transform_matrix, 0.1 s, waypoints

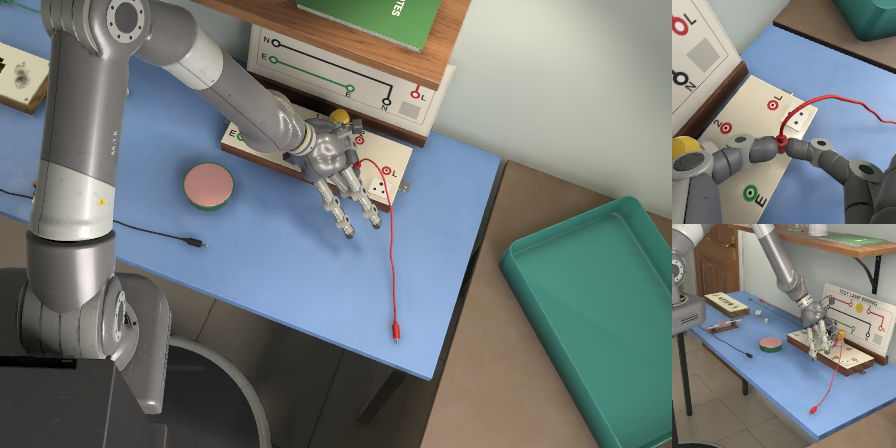R 469 -419 100, 14 -64 -75, -99 -15 -5, 7, tips 0 -19 157, 30 126 155, 0 11 160, -30 126 155. Base. Camera -256 -244 1410, 42 -9 -90, 1 -99 11
matrix: 0.088 -0.987 0.135 0.469 -0.751 -0.155 -0.642 -0.419 0.654 -0.045 -0.755 0.100; gripper: 0.007; thumb: 0.000 -0.019 0.157; index: 0.030 0.126 0.155; middle: 0.000 0.011 0.160; ring: -0.030 0.126 0.155
base: 0.000 0.000 0.000

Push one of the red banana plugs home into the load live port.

matrix: 0.140 -0.969 0.205 0.493 -0.601 -0.248 -0.760 -0.471 0.787 -0.017 -0.617 0.104; gripper: 0.000; thumb: 0.000 -0.006 0.150; middle: 0.000 -0.011 0.145
base: 0.001 0.000 0.000
